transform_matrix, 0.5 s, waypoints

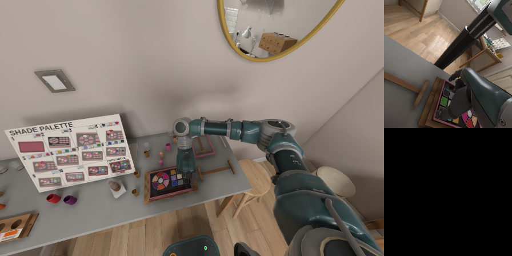R 388 -67 68, 1 1 -100, -100 9 -1, 55, tips 15 -1 124, 15 95 125, 7 44 74, -9 40 66, -21 39 60. Base. Camera 132 -20 628, 68 -15 -72, -22 -98 0
matrix: -0.093 -0.996 0.009 0.388 -0.996 0.094 0.014 -0.067 -0.015 -0.008 -1.000 0.068; gripper: 0.055; thumb: 0.015 -0.001 0.124; index: 0.015 0.095 0.125; middle: 0.007 0.044 0.074; ring: -0.009 0.040 0.066; little: -0.021 0.039 0.060
base: 0.000 0.000 0.000

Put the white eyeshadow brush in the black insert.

matrix: -0.612 -0.791 0.011 0.467 -0.791 0.612 0.012 -0.160 -0.016 -0.001 -1.000 0.071; gripper: 0.025; thumb: 0.017 0.020 0.107; index: 0.017 0.070 0.107
